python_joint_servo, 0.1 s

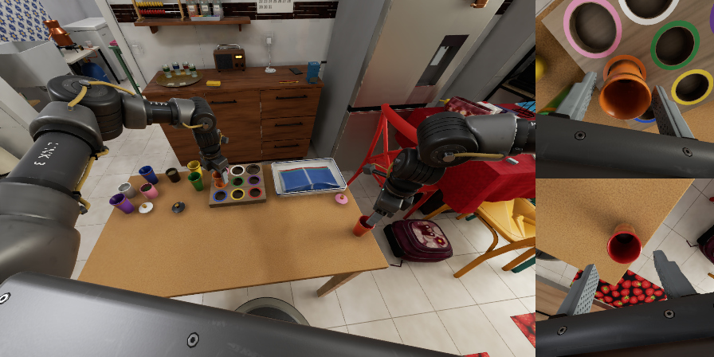R joints 110 39 -122 119 -66 4 -73, 457 -277 138, 0 0 -100, 87 -49 0, 66. L joints 96 30 -119 82 -65 9 114, 584 289 71, 0 0 -100, -49 -87 0, 66. Torso joints 741. Base. Camera 127 12 633, 64 10 -76, 15 -99 0
right.servo_j([1.913, 0.672, -2.124, 2.085, -1.152, 0.076, -1.275])
right.gripper.move(0.066)
left.servo_j([1.679, 0.517, -2.077, 1.434, -1.131, 0.154, 1.982])
left.gripper.move(0.066)
torso.move(0.741)
base.move(0.000, 0.000, 0.000)

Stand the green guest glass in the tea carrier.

right.servo_j([1.913, 0.673, -2.124, 2.086, -1.152, 0.076, -1.274])
left.servo_j([1.703, 0.522, -2.068, 1.450, -1.154, 0.166, 1.988])
